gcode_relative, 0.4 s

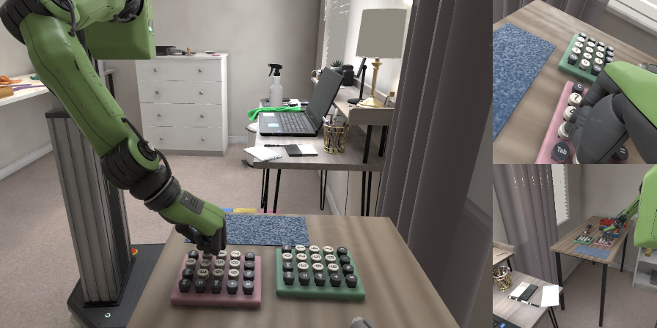R 304 -594 45, 4 18 -98, 98 -19 0, 0, tips 21 44 80, 18 45 124, 6 43 75, -10 40 67. Base. Camera 336 -1140 434, 7 93 -37, 100 -7 1

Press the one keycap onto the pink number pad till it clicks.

G91 G1 X-3.1 Y0.7 Z-3.8 A-2.9 B-1.9 C1.1 S0.0
